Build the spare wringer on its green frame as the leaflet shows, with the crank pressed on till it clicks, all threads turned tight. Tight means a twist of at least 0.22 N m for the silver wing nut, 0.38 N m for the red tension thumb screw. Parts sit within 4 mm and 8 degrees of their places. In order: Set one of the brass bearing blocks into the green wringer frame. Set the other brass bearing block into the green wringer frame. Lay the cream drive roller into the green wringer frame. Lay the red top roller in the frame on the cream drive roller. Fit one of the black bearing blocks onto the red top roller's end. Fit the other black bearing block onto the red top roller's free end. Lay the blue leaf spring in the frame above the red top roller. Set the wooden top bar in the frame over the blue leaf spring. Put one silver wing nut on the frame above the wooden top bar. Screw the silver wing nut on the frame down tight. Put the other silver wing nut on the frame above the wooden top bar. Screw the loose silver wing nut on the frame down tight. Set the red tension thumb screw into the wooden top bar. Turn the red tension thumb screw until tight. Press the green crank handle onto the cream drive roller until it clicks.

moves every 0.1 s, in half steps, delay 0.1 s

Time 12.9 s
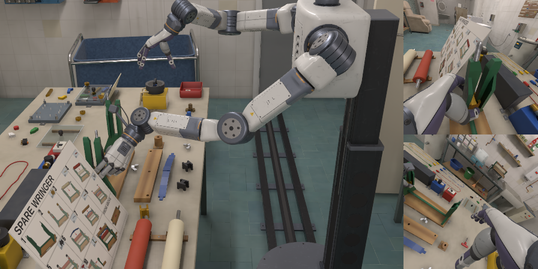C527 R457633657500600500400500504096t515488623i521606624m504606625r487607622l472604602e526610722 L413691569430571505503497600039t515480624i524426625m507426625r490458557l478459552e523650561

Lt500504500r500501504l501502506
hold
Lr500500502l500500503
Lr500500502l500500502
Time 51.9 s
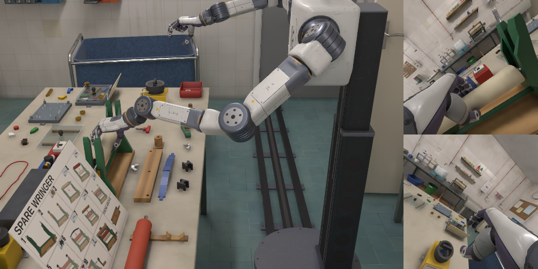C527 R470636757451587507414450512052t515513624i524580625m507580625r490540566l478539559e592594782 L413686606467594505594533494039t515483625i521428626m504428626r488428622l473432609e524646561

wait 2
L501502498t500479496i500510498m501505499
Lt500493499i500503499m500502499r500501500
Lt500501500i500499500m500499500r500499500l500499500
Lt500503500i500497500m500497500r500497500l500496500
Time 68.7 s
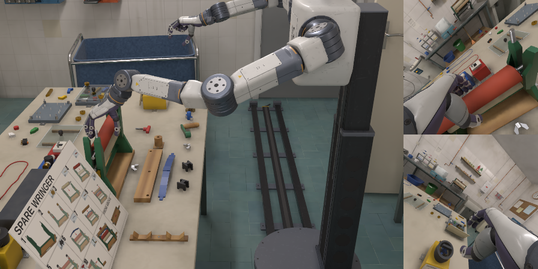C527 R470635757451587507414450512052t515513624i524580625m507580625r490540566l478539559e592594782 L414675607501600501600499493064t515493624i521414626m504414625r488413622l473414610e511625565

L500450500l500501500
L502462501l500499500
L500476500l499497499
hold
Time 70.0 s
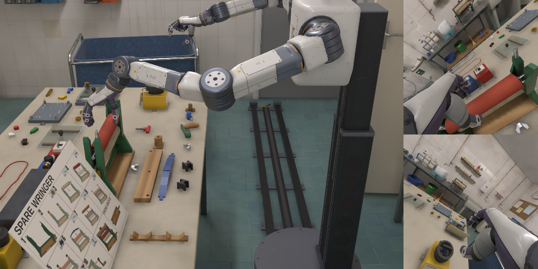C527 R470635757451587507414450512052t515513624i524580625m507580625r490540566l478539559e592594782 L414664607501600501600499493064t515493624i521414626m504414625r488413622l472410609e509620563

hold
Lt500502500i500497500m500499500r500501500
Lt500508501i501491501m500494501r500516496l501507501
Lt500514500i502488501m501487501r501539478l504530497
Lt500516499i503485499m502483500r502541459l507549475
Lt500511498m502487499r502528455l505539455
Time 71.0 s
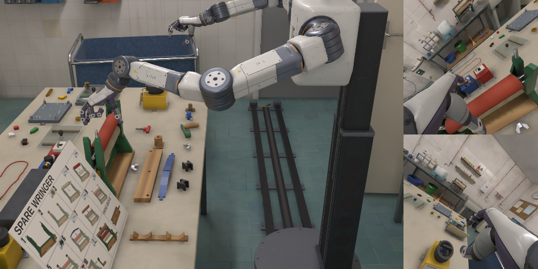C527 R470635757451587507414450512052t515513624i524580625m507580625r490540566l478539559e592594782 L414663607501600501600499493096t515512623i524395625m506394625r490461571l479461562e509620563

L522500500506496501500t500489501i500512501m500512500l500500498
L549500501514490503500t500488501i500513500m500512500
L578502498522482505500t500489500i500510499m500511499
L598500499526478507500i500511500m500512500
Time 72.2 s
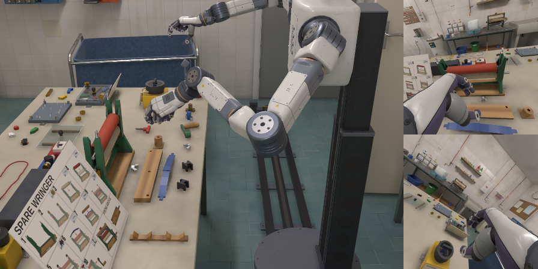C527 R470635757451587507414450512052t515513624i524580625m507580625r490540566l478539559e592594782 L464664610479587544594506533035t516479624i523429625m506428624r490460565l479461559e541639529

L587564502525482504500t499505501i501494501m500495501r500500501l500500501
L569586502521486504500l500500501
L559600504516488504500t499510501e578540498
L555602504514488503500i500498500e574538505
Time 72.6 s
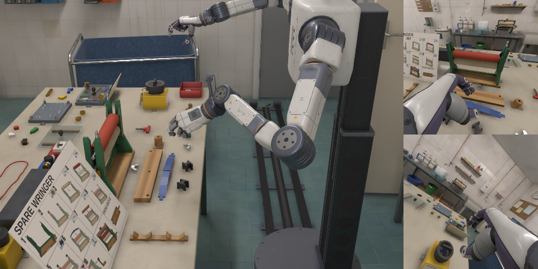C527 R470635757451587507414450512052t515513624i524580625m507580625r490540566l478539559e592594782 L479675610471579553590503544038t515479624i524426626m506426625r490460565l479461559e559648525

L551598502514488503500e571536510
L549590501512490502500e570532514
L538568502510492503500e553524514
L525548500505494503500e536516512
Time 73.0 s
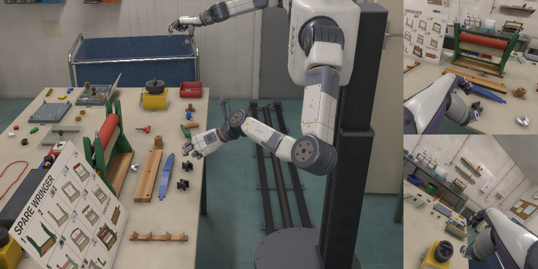C527 R470635757451587507414450512052t515513624i524580625m507580625r490540566l478539559e592594782 L490697611464573559585500552043t515482624i524424626m506424625r490460566l479461560e574655527

L512524499
L504510500
hold
L500500500501500498500
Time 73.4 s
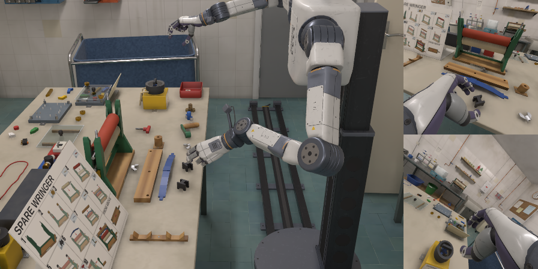C527 R470635757451587507414450512052t515513624i524580625m507580625r490540566l478539559e592594782 L493701611462571559584500554043t515482624i524424626m506424625r490460566l479461560e579657528

hold
hold
hold
hold
L486508509
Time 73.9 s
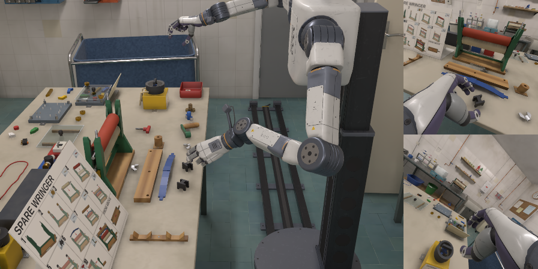C527 R470635757451587507414450512052t515513624i524580625m507580625r490540566l478539559e592594782 L493701611462571560584499554043t515482624i524424626m506424625r490460566l479461560e579657528

L474518516
L464526522
L463530519500498500500
L472532515
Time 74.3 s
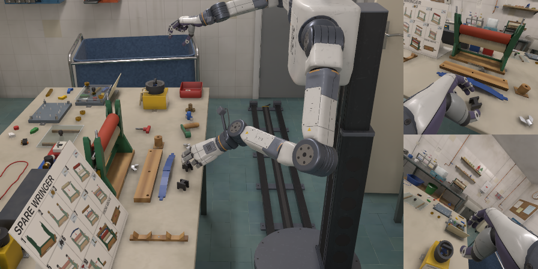C527 R470635757451587507414450512052t515513624i524580625m507580625r490540566l478539559e592594782 L487705615462571560584499554043t515482624i524424626m506424625r490460566l479461560e576660532

L484532510
L493530505e495510513
L495526504e495506509
hold
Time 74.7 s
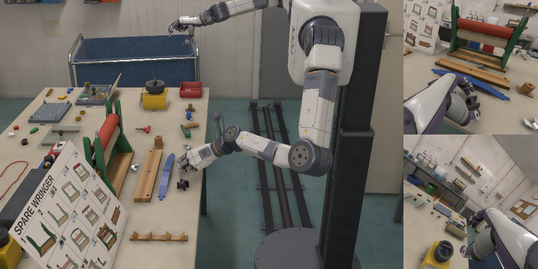C527 R470635757451587507414450512052t515513624i524580625m507580625r490540566l478539559e592594782 L484711616462571559584499554043t515482624i524424626m506424625r490460566l479461560e574663537

L497504501
hold
L500500500
hold
Lt500488500i500513500m500512500
Lt500487500
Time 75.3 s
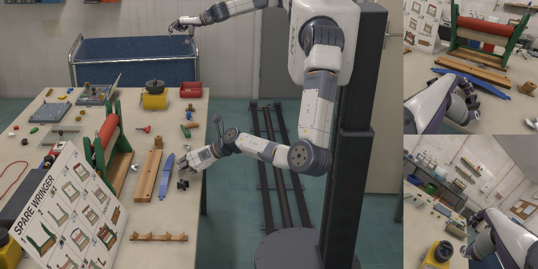C527 R470635757451587507414450512052t515513624i524580625m507580625r490540566l478539559e592594782 L483713617462571559584499555043t515482624i524424626m506424625r490460566l479461560e574664538

Lt500488500i500513499m500512500
Lt500501500i500504499m500502500
Lt501494498i499504498m500502498l500500499
Lt501486496i499506498m500504497r500500497l501500497
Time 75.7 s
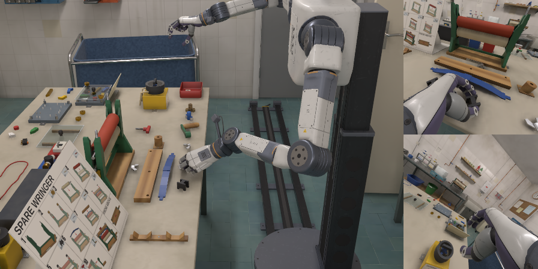C527 R470635757451587507414450512052t515513624i524580625m507580625r490540566l478539559e592594782 L483713617462571559584499555024t515475625i524435626m506435626r490460566l479461560e574664538

Lt502481494i499508498m500506497
Lt502483495m500507498r500500497l501499497
Li498510498r500500497l501500497
Li498510497m499508497l500500498
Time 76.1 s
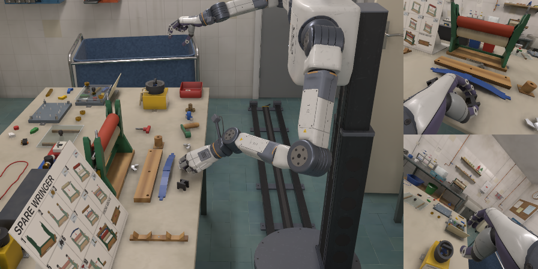C527 R470635757451587507414450512052t515513624i524580625m507580625r490540566l478539559e592594782 L483713617462571559584499555022t515472624i524435626m507434625r490460563l479461557e574664538

Lr500500497l500500498
hold
Lr500499497l500499498
L500496500
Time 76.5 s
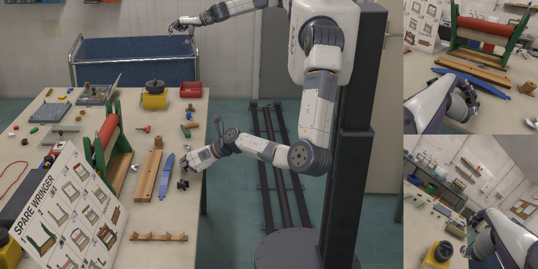C527 R470635757451587507414450512052t515513624i524580625m507580625r490540566l478539559e592594782 L483713617462571559584499555022t515473624i524435626m506435625r490460560l479460554e574664538

L500478500
L497456496499498502500r500499498l500499499
L485440485499494502500
L471432474500488500500e476484485
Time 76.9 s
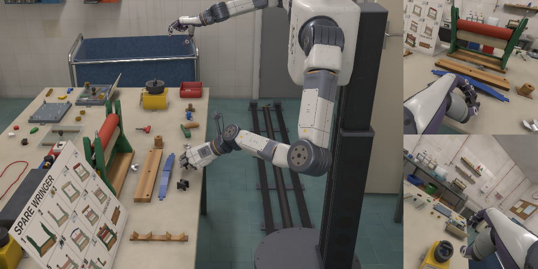C527 R470635757451587507414450512052t515513624i524580625m507580625r490540566l478539559e592594782 L483710617462571559584500555022t515473624i524435626m506435625r490459558l478460552e573663537

L453432460500480500500r500499499l500499499e470486489
L443434450500472500500e467490499
L437436444500470500500
L435432443500470500500
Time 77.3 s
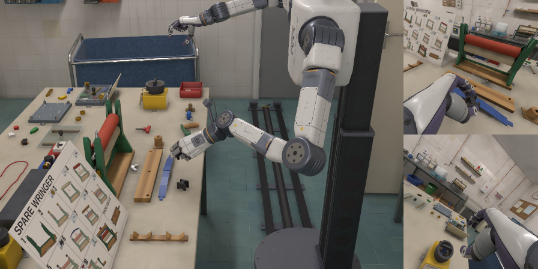C527 R470636757451587507414450512052t515513624i524580625m507580625r490540566l478539559e592595782 L476696610455571554577500563022t515473624i524435626m506435625r490458556l478458551e568660535

L433434443500470500500
L434434445500470500500
L436436446500470500500e450488514
L435436443500470500500
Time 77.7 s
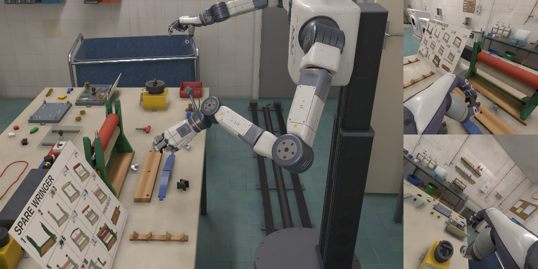C527 R470635757451587507414450512052t515513624i524580625m507580625r490540566l478539559e592594782 L461681596443571542560500580022t515473624i524435626m506435625r490458556l478458551e560659537

L433434443500468500500
L433434443500468500500
L436436446498470499500
L434436445498470499500e438472524
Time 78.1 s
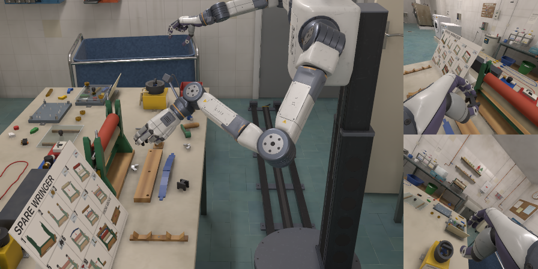C527 R470635757451587507414450512052t515513624i524580625m507580625r490540566l478539559e592594782 L447667584436571529541500591022t515473624i524435626m506435625r490458556l478458551e549656541

L432434444500470500500e435466525
L434434445499470502500e436464528
L437438447499472502500e440462529
L442442452500474500500e442460529
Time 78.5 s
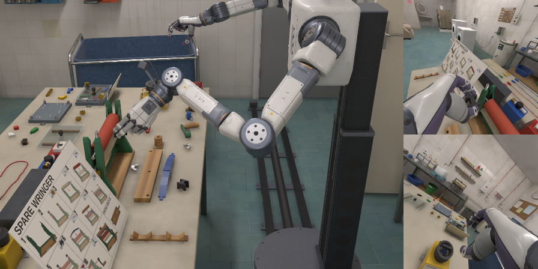C527 R470635757451587507414450512052t515513624i524580625m507580625r490540566l478539559e592594782 L434656573432571517523499597022t515473624i524435626m506435625r490458556l478458551e536649546

L455454461500478500500e454464523
L470470475500486500500
L486484488499492502500
L496496495
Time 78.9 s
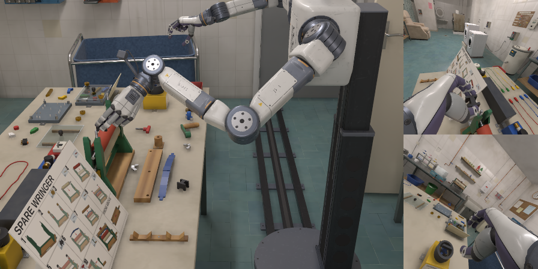C527 R470635757451587507414450512052t515513624i524580625m507580625r490540566l478539559e592594782 L423644563430571504506500600022t515473624i524435626m506435625r490458556l478458551e526642551

L500500500
hold
hold
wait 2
L483504511
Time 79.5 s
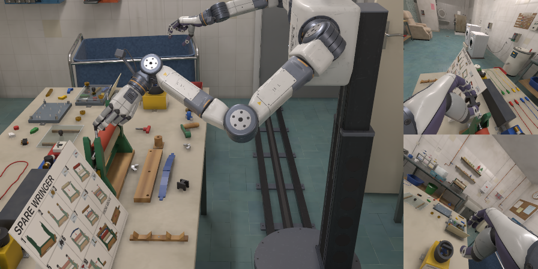C527 R470635757451587507414450512052t515513624i524580625m507580625r490540566l478539559e592594782 L422644562429571503504500600022t515473624i524435626m506435625r490458556l478458551e526642551

L465510524501498498500
L454514532503498499500
L457518531
L472528519502498501500
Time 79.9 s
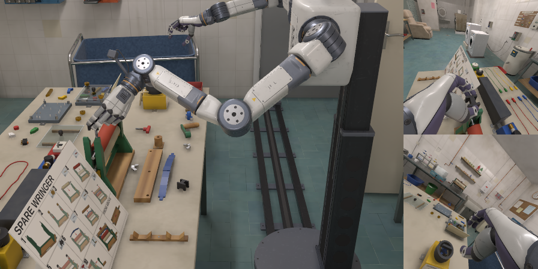C527 R470636757451587507414450512052t515513624i524580625m507580625r490540566l478539559e592594782 L415646567430571503503499600022t515473624i524435626m506435625r490458556l478458551e522640557

L489536508
L500544500
L501544498
L500546500e509510496
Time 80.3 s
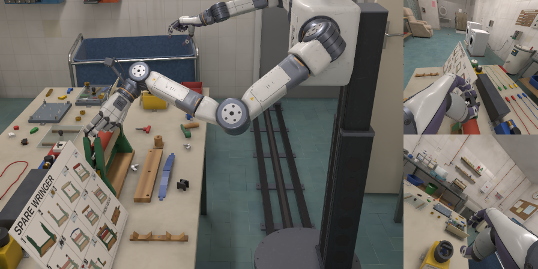C527 R470635757451587507414450512052t515513624i524580625m507580625r490540566l478539559e592594782 L413653569429571503503498600022t515473624i524435626m506435625r490458556l478458551e521641561

L500548500
L500552500
L502552501
L502542501
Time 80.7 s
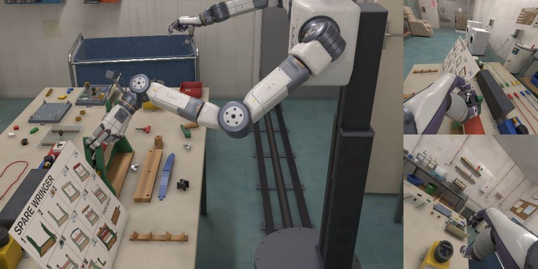C527 R470635757451587507414450512052t515513624i524580625m507580625r490540566l478539559e592594782 L413664569429571503503498600022t515473624i524435626m506435625r490458556l478458551e523644561

L500528500
L500514500
hold
L500506500
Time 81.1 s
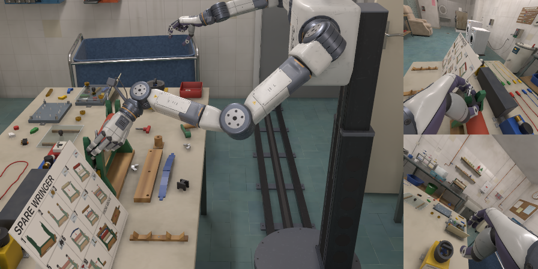C527 R470635757451587507414450512052t515513624i524580625m507580625r490540566l478539559e592594782 L413668569429570503503498600022t516472624i524435626m506435625r490458556l478458551e524646562

hold
Lt499484496m500507498r499499500
Lt499492498i499505499m500504499
Lt500501500i500501500m500501500r500501500
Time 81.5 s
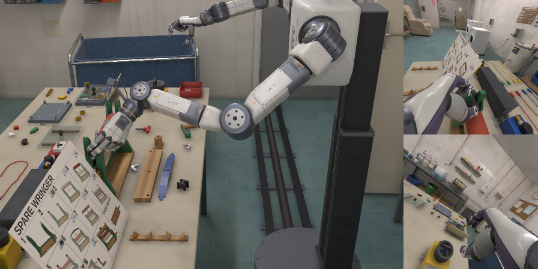C527 R470635757451587507414450512052t515513624i524580625m507580625r490540566l478539559e592594782 L413668569429570503503498600022t516472624i524435626m506435625r490457556l478458551e524646562

Lt500502500i500498500m500498500r501501500
Lt500504500i500496500m500496500
Lt499510500i500489499m500490499r500501502l500501501
Lt498513501m500491500r500501506l501503503
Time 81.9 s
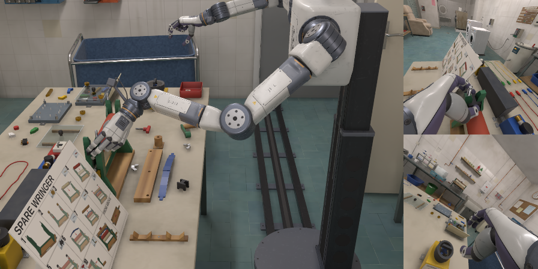C527 R470635757451587507414450512052t515513624i524580625m507580625r490540566l478539559e592594782 L413668569429571503503498600027t517473623i524431626m506431625r491458556l478458551e524646562

Lt497515501i500494500m500494500r500501505l501502506
Lt496515501i500499500l500500504
Lt496516501r500500502l500500503
Lt495516501l500500502
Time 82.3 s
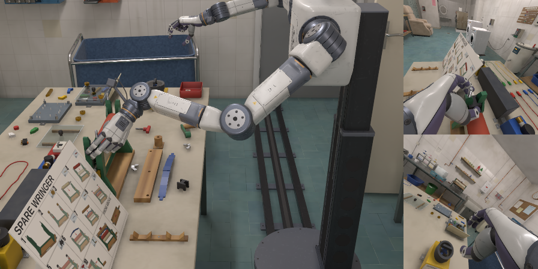C527 R470635757451587507414450512052t515513624i524580625m507580625r490540566l478539559e591594782 L413668568429571503502498600039t517477623i524423625m506423625r491459561l478460556e524646562

Lt495517500r499500502
Lt495518500r499500502l500500502
Lt495518500r500500502
Lt494519500r500500502
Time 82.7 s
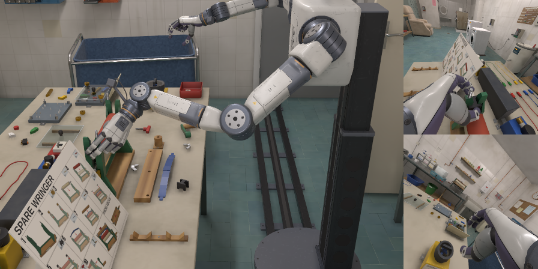C527 R470635757451587507414450512052t515513624i524580625m507580625r490540566l478539559e591594782 L413668567429571503502498600040t517479623i524424625m506423625r490459563l478460558e524646562

Lt494520500
L498502512l501501501
L500480513t494520500r500500501
L500454513t494520500
L499426511t497511500
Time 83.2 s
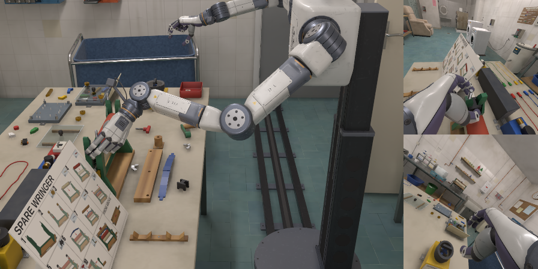C527 R470635757451587507414450512052t515513624i524580625m507580625r490540566l478539559e592594782 L413667568429571503502498600047t514486624i524424625m506423625r490459566l479461560e524645562

L499412502498502499500t503490501e481470488
L496416503491510500500t504485500
L493434505483516502500t503487500
L489460512477522501500
